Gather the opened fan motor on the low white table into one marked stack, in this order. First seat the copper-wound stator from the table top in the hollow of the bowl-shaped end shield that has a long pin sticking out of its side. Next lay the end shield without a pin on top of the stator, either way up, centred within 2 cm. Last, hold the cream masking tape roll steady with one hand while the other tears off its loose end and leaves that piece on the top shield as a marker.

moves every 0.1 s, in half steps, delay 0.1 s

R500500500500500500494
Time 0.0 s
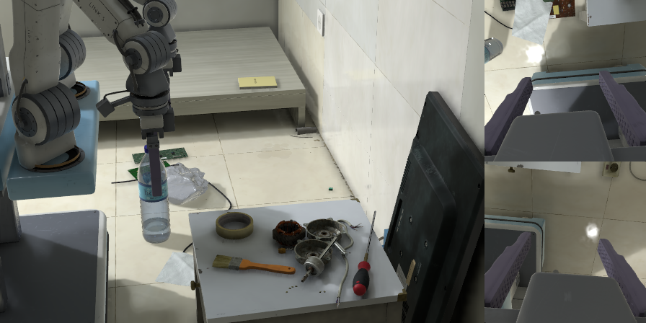C526 R455675587500600500513500401080e404571622 L450688701500600500513500401080e400572714

R517514519500494500500
R546536546500484500500
R571558571500474500500
R582566584500470500500
R584568588500468500500
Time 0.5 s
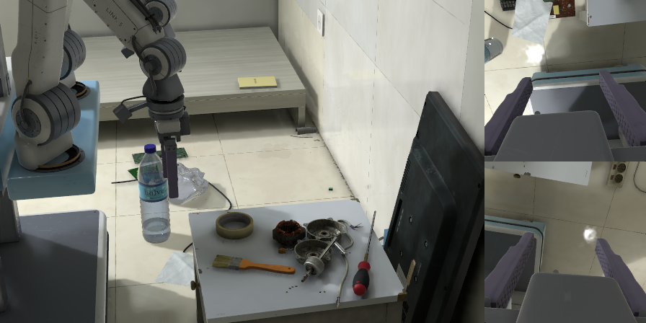C526 R463681594500600500523500403074e409572620 L450688702500600500513500401080e400572714

R584568588500468498500
R584570588502468498500
R586570588502468498500
R586570588502470498500
R586568588500470498500
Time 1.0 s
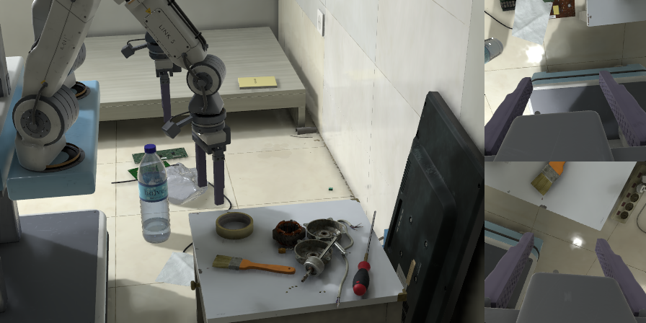C526 R481696613499600500545500410074e429578620 L451688701500600500513500401080e400572714

R586568586500470498500
R586568586500468500500
R586570586502468500500
R584570588502468500500
R584570588502468498500
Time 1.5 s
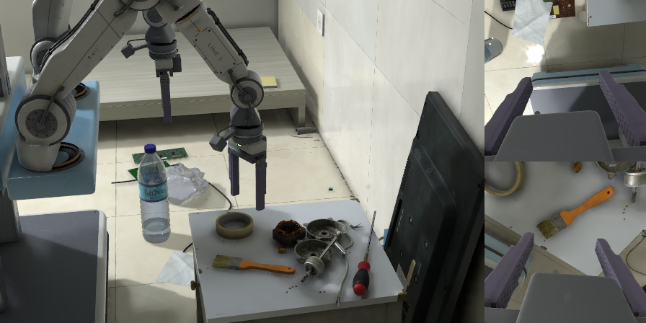C526 R500710631499600500564500423074e450590628 L451688701500600500513500401080e400572714

R584568588500468498500
R586568586500468498500
R586568586500470498500
R567554569502476498500
R538532542
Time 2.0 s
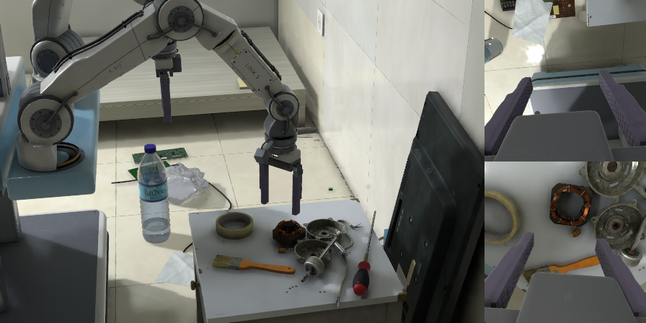C526 R518725649499600499580500440074e466608638 L451688701500600500513500401080e400572714

hold
hold
hold
R500504498
R502526498500508500500
R502550496500516500500
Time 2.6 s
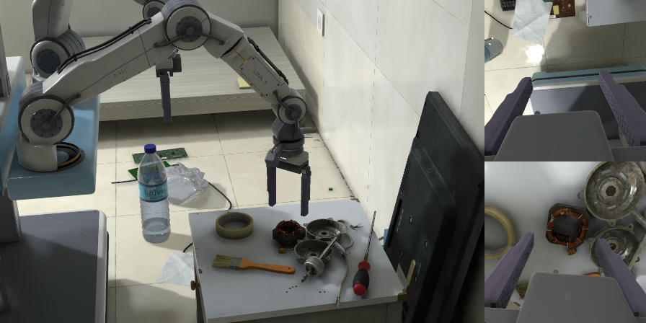C526 R521728653500600500582500443074e469614641 L451688701500600500513500401080e400572714

R502560496500516500500
R502554498500512500500
R502546500
R500540500
R500528500
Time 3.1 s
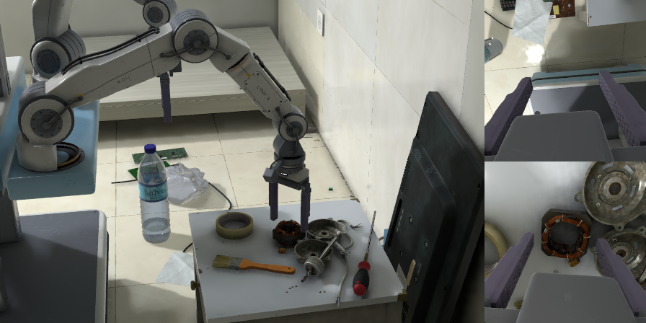C526 R522738652500600500577500436074e472621642 L451688701500600500513500401080e400572714

R500514500
R500506500
hold
hold
R500500500500500500460
